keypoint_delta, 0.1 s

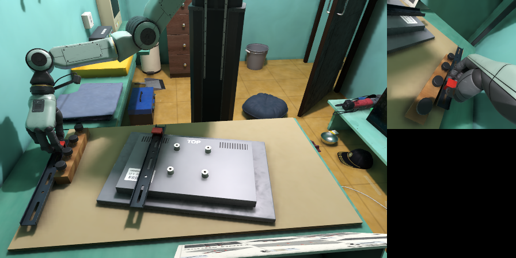R -445 536 597, 0 100 1, 7 1 -100, 12, tips 18 42 147, 31 76 150, 8 71 149, -13 49 74. Base. Camera 595, -1 62 78, 100 1 0

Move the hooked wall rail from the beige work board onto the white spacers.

R500475501500501485499500510t505528489i497479492m499487494r500501497 B500500500
